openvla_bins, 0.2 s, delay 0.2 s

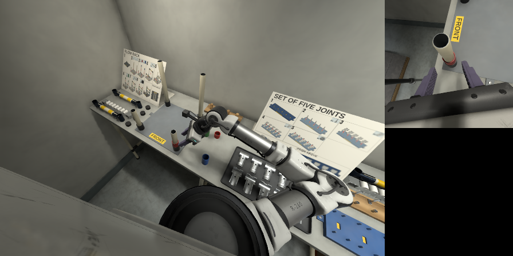R -47 52 619, -61 42 67, 17 -76 63, 54. Base. Camera 622, 0 -64 -77

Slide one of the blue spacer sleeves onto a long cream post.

155 144 121 130 119 136 126 128 128 128
